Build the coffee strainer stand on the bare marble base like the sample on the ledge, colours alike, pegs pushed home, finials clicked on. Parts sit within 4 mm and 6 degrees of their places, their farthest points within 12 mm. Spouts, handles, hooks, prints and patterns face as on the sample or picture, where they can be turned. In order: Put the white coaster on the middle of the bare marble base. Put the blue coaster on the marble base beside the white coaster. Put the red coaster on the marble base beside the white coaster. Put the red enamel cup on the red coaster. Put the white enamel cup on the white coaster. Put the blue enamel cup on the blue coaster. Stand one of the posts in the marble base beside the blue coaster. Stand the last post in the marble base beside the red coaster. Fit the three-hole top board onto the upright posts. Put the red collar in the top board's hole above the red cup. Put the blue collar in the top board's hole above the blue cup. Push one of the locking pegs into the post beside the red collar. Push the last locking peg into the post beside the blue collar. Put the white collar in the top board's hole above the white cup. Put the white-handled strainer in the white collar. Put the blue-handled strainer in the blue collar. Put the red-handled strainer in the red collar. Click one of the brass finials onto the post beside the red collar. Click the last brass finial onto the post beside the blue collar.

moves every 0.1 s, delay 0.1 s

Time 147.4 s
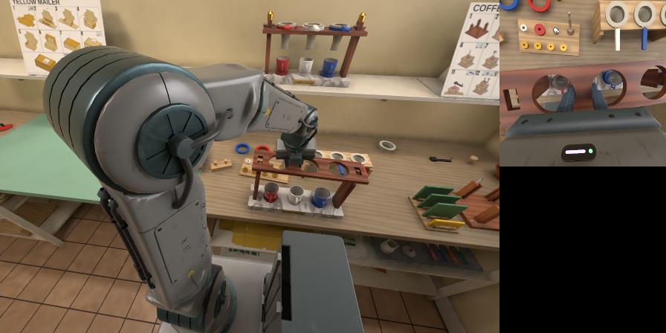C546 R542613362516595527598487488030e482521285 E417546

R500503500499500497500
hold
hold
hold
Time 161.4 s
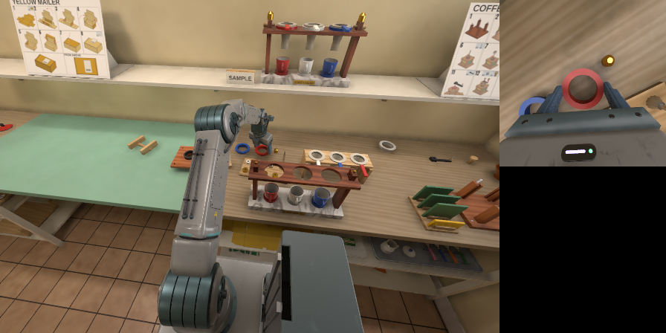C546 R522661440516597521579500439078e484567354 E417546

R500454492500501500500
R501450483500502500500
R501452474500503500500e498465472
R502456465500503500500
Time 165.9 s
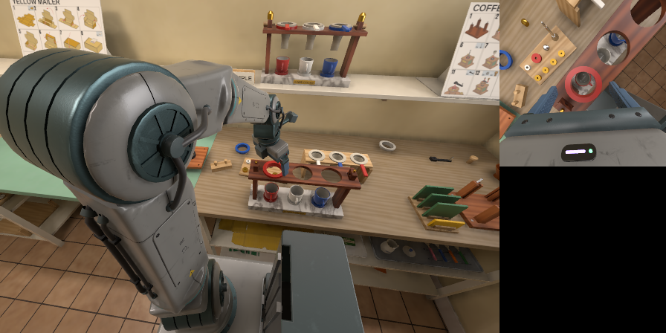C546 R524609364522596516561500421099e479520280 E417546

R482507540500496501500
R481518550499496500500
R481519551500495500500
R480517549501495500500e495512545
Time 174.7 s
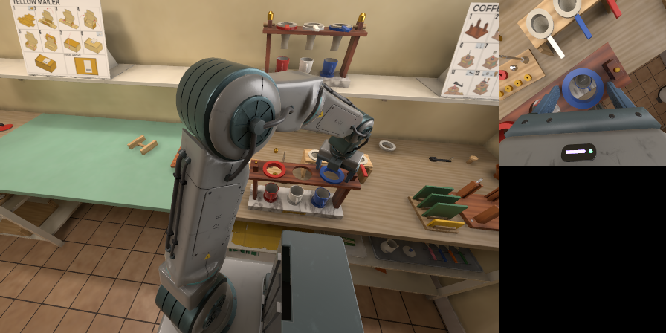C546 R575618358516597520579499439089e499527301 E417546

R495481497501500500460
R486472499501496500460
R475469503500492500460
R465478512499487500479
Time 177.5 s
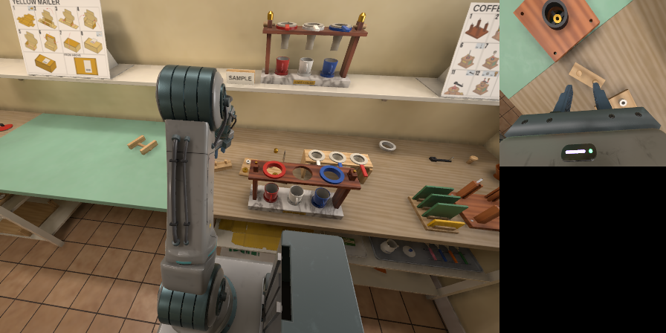C546 R468645409480597516562500578038e482538327 E417546

R494521504501499500500
R498510501
hold
hold
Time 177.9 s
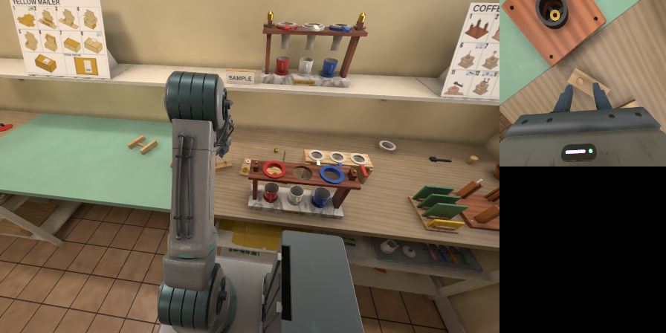C546 R466651410480596517561499579038e481540331 E417546

hold
R496507499499500500500
R493515498
R493518500
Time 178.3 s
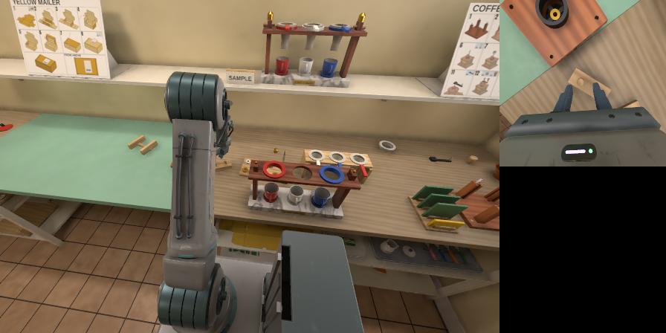C546 R465654410480597516561500579038e481541333 E417546

R496516501
R498510501
hold
hold
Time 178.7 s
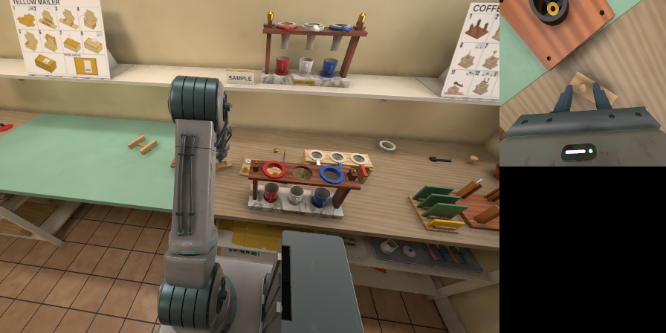C546 R464658410480597516561500579038e481544335 E417546

R500499500
R500499500500500500462
hold
R500500500
hold
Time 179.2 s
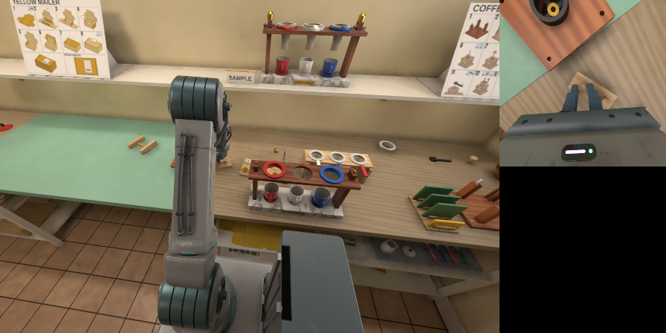C546 R464658410480597516561500579014e481543335 E417546

R500499500
R500491500
R500481500
R501467498499499499500
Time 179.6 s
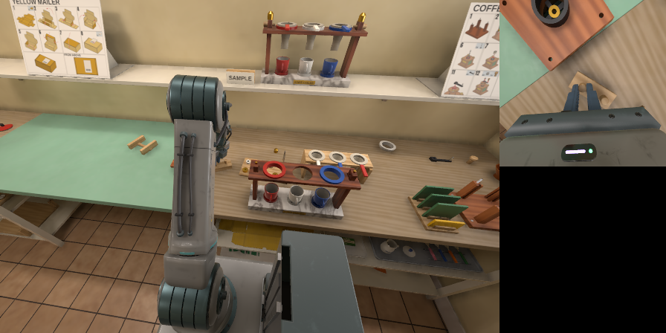C546 R464656410480597516561500579014e481543334 E417546

R502459496498499496500
R504463491496498491500
R507474486494496486500
R509484484493495483500
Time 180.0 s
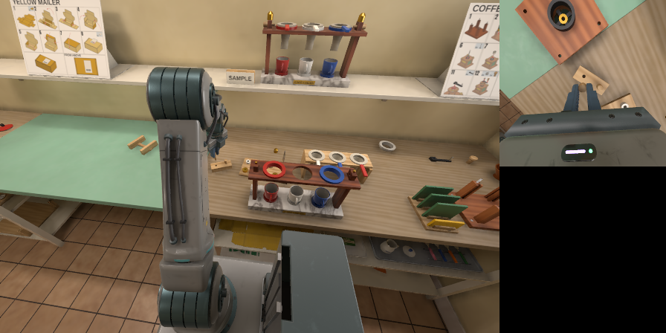C546 R466640407491599510558497581014e475536326 E417546

R509490483493495482500
R508492483493495483500
R509492483492496483500
R509492484492496483500e488500498
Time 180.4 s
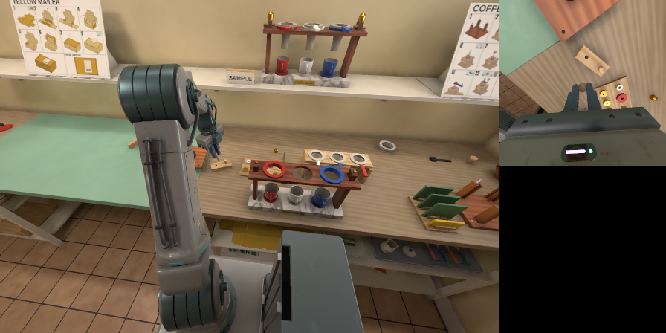C546 R469636400512599501552492585014e469535323 E417546

R508492484493495483500
R508491484493495483500
R509490483493495483500
R509491483493495483500
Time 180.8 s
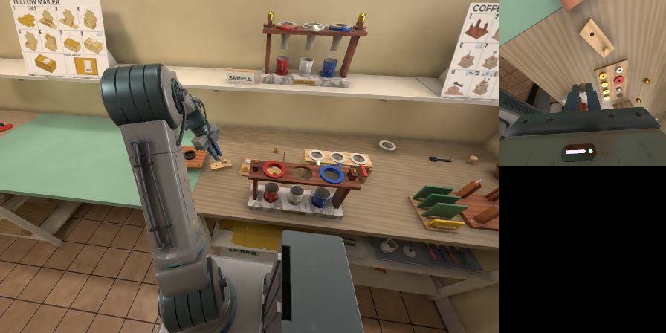C546 R473632392540591492542489590014e462535322 E417546

R509491484493495482500
R508490484492495482500
R507490484492496483500
R508489484493496483500
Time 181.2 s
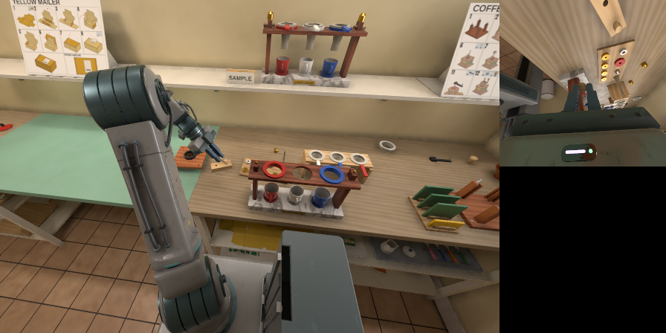C546 R476628386560579487534490593014e458535321 E417546

R508489484493495483500
R507489484493495483500
R507489485493495483500
R507489485493496483500
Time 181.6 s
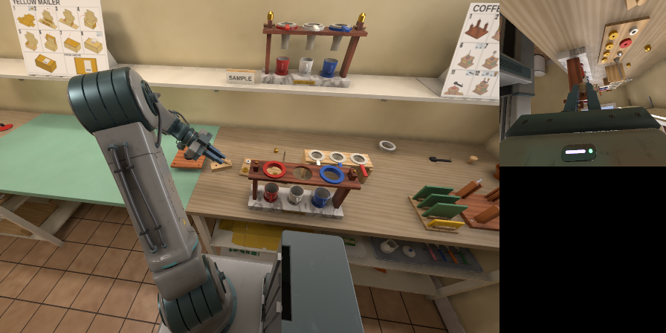C546 R480624379578560485525492596014e453536320 E417546

R507489485493496483500
R508489485493495483500
R512489485493495484500
R524491486494497487500
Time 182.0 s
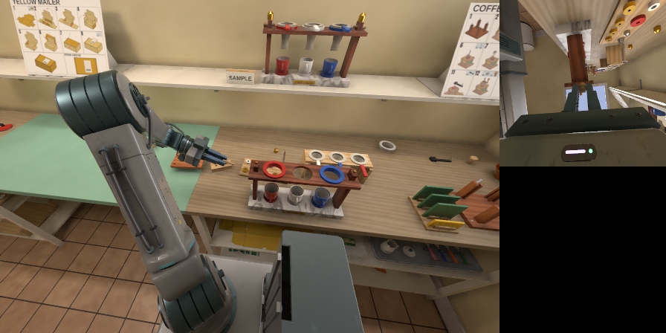C546 R483619373592538486516497599014e448537320 E417546

R535493488496498490500e509496499
R533496491498499495500
R523499495
R510500498
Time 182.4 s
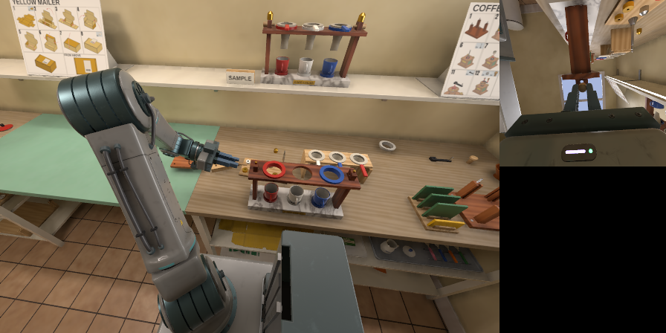C546 R496617368596526487514500599014e451536319 E417546

R503500500
hold
hold
R504500498
R509501496500500499500
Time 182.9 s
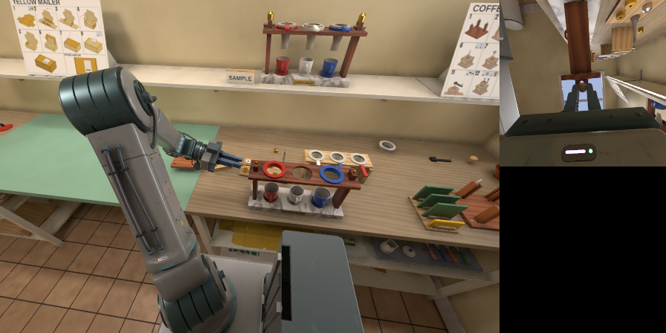C546 R497617368596526487514500599014e451536319 E417546

R510500496
R509500498500501501500
R509499499500501503500
R510498499501500505500
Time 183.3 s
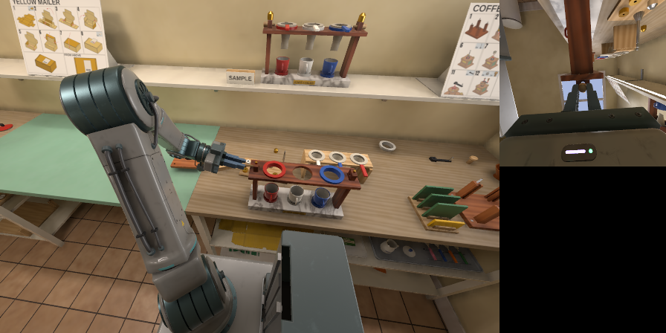C546 R501617367596526486514500599014e453535319 E417546

R511498498501499506500
R512498498501500506500
R513499498500500504500
R514500498500500503500
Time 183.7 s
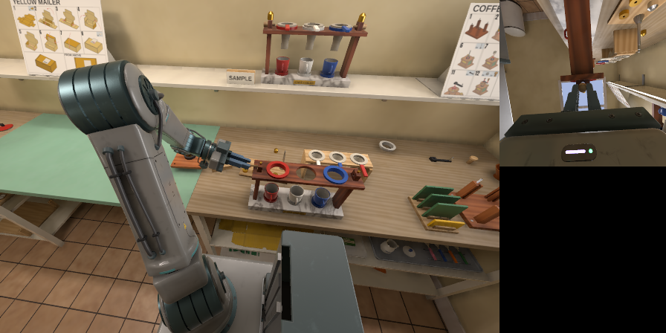C546 R506616367593535487514500599014e458531314 E417546

R515501498500500502500
R516501497
R518502497500501501500
R519502497
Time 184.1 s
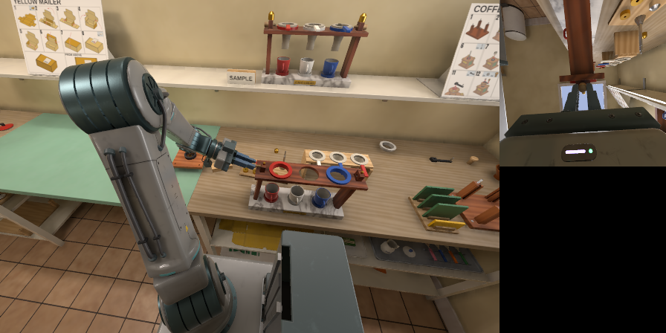C546 R509616366592537487513500599014e460530313 E417546

R518502497
R516502497500500500500
R512501498
hold
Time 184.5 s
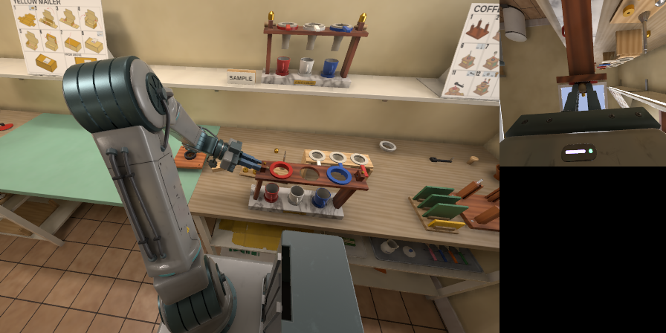C546 R514617365591539488513500599014e462530313 E417546

R509501498
hold
R507501498
R501500499500501497500
R494499500499501495500
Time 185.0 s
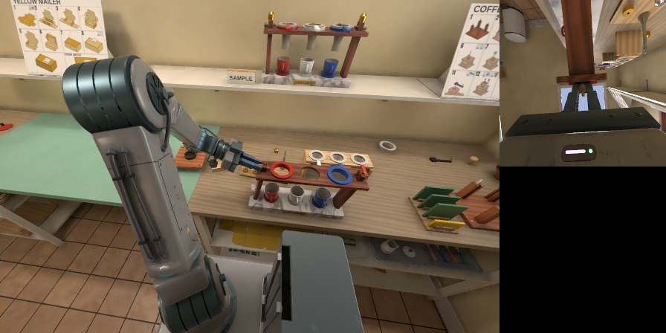C546 R514617365591539488513500599014e461530313 E417546

R490499501499501494500
R489500501499500494500
R490500501499500494500
R490500501499500494500
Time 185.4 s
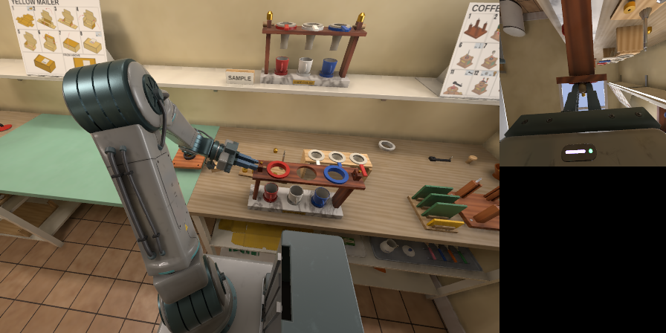C546 R510617366594531487514500599014e457533316 E417546

R491501501499500495500
R492501501500500496500
R495501501
hold
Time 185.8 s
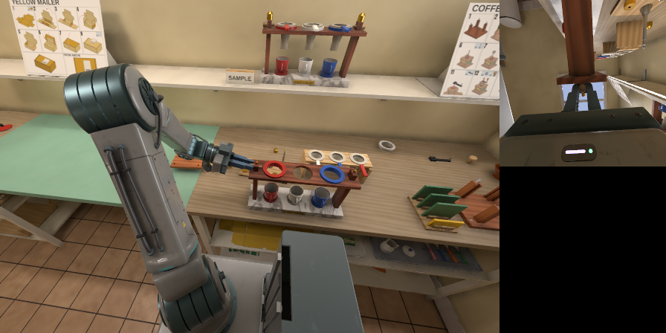C546 R507617366596524486514500599014e454535319 E417546

hold
R500500500
R500500500500500501516
hold
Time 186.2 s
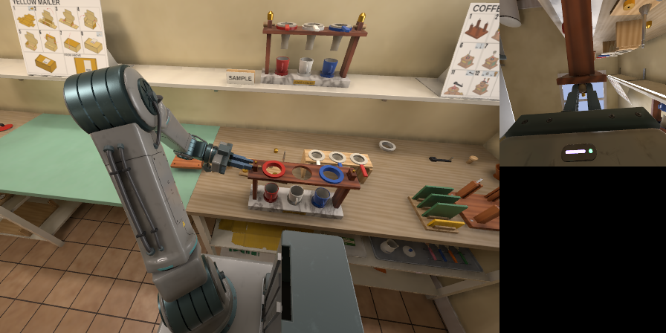C546 R507617366596524486514500599023e454535319 E417546

R500500500500500500500
hold
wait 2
R491498501
R480495503500500500508
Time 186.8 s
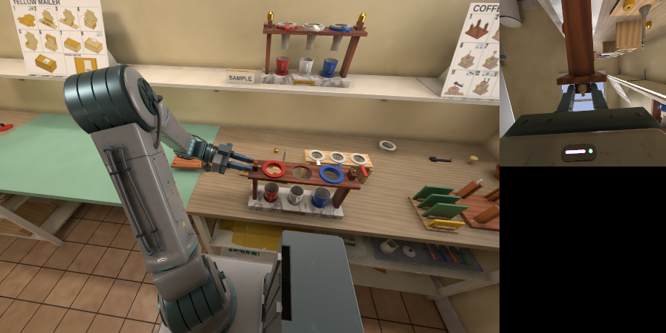C546 R507617366596524486514500599030e454535319 E417546

R467493506502502501500
R461493508506505501500e491505503
R470498510510509502500
R484503510512512503500
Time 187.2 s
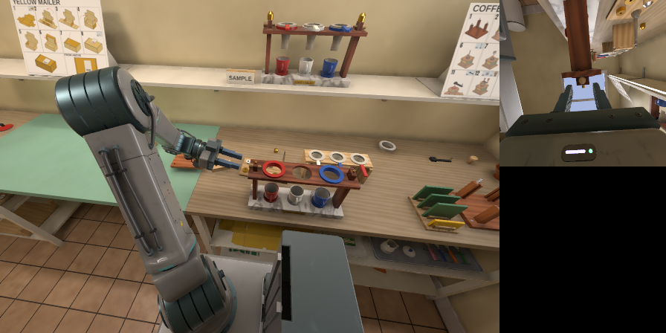C546 R494614369595526484517496598038e451535319 E417546

R493506509513513504500
R495506508514513504500
R495507508514513504500
R495507509514513503500
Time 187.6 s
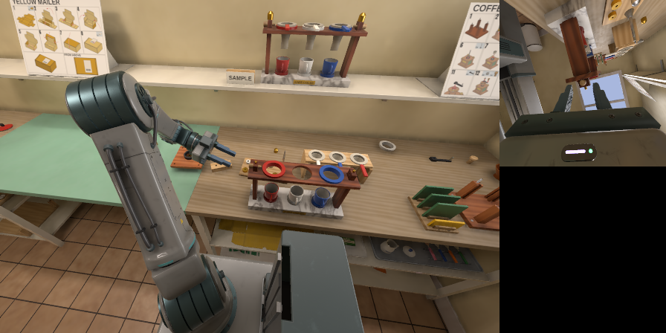C546 R489616373590535473536479591038e449539323 E417546

R495507509514513503500
R495507509514513504500
R495507509514513504500
R495507509514513504500
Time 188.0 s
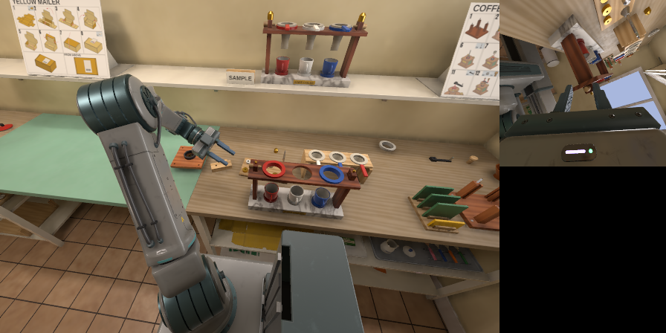C546 R487619376581546464554464577038e449541327 E417546

R495507510514513504500
R495507510514513504500
R494507510514513503500
R494507510514513503500
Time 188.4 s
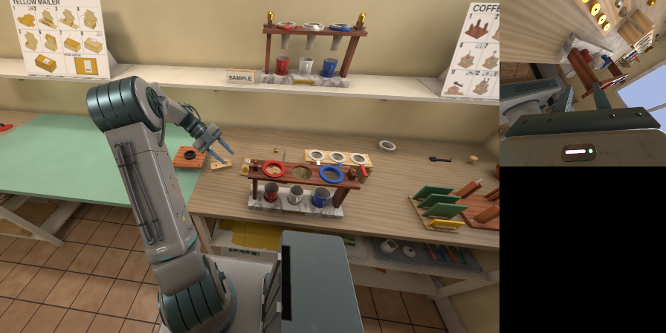C546 R485622381571558460569454556038e450543329 E417546

R494507510514513504500
R495507510514513504500
R495507511514513504500
R494507511514513504500
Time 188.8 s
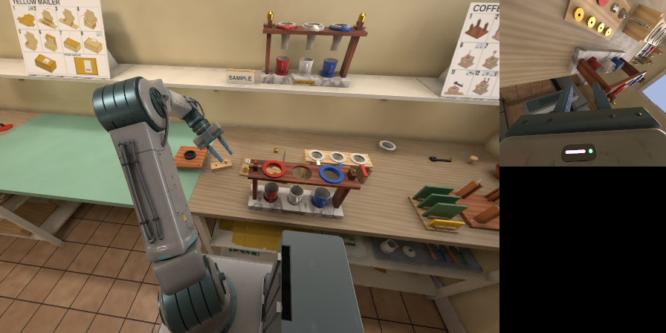C546 R482625386559571461581448528038e452544331 E417546

R494507511514513504500
R494506511514512504500
R494506511514512503500
R495507512514513503500
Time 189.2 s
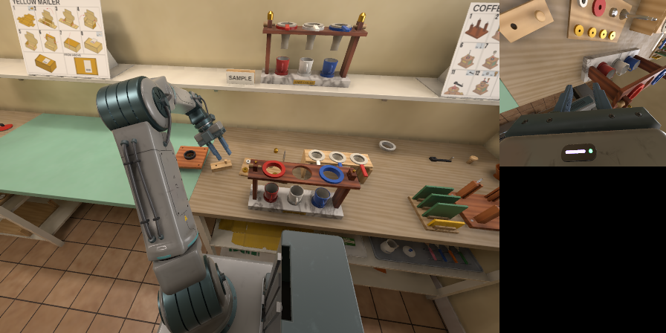C546 R480628390549580465586450505038e453543331 E417546

R495507512514513504500
R495506512515513504500
R494506512515513504500
R494506512514513504500
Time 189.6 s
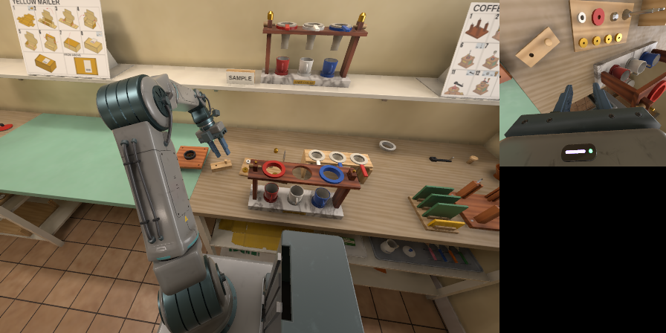C546 R477631395539589475587456477038e454542330 E417546

R495506513514513504500
R495506513514513504500
R495505512514513504500
R495505512514513503500
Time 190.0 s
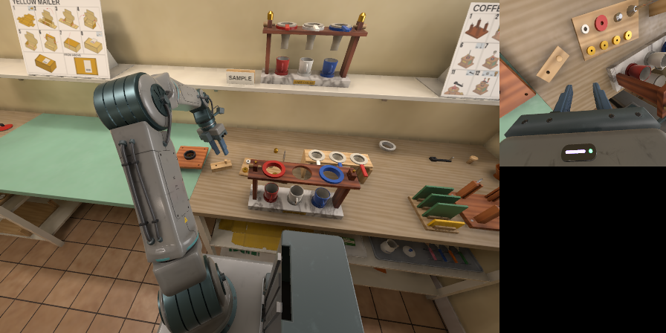C546 R475633400529595487582468453038e454541328 E417546

R495505513514512503500
R495506513514512504500
R495506513514513504500
R497510513514513504500
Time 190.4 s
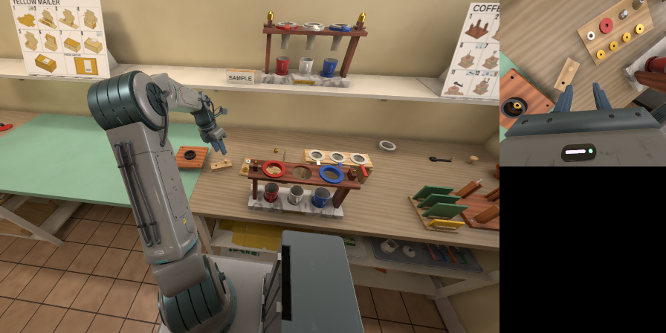C546 R473636407523597504571486431038e454539326 E417546

R500522514512510503500
R504534513508507502500
R505532509504504501500e500512515
R504522504e503508511
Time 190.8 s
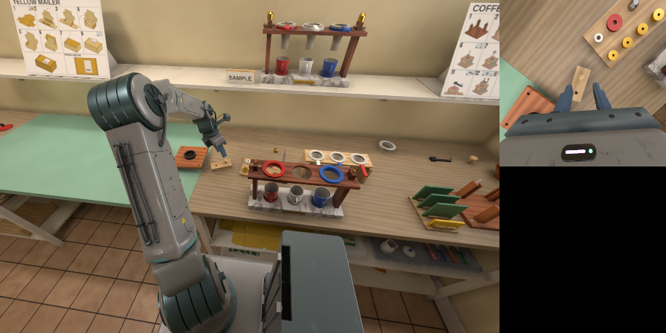C546 R473647412520597515561499421038e453543330 E417546

R503510501
hold
hold
hold
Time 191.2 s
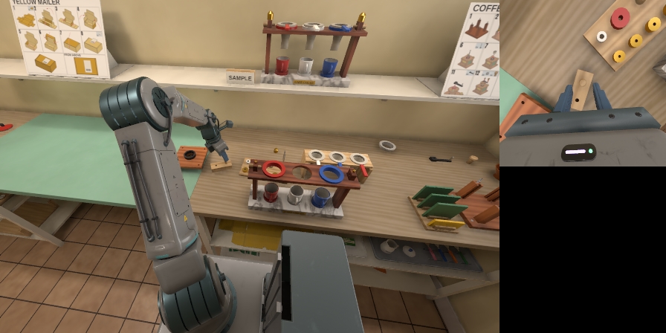C546 R474651413520597515560500420038e453544332 E417546

R501508500
R502516501
R503519502
R502515502501499499500
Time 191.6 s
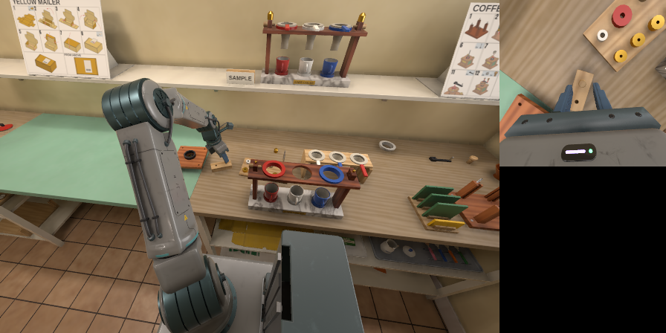C546 R474655413520597515560500420038e453547335 E417546

R501509500
hold
hold
hold
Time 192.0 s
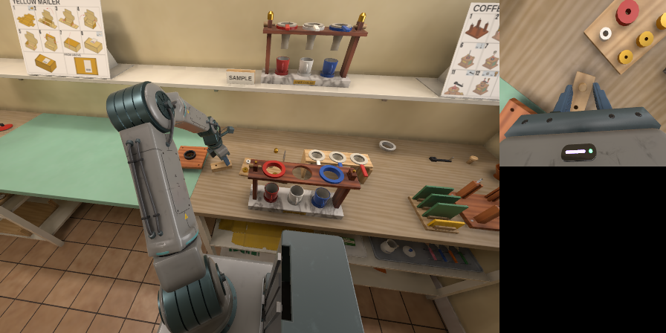C546 R475658413521596516561500421038e452548336 E417546

R500500500500500500462
hold
hold
hold
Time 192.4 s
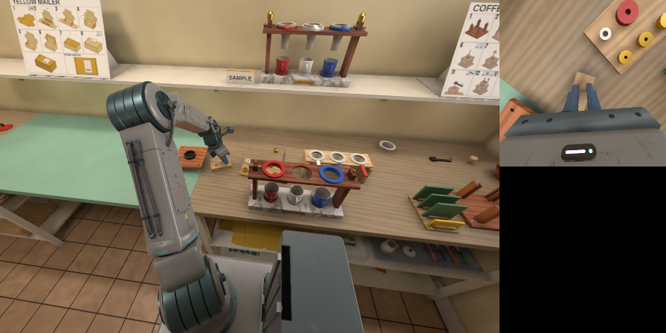C546 R475658413521596516561500421014e452548336 E417546

R500499500
R500491500
R500480499500500501500
R500467496500501502500
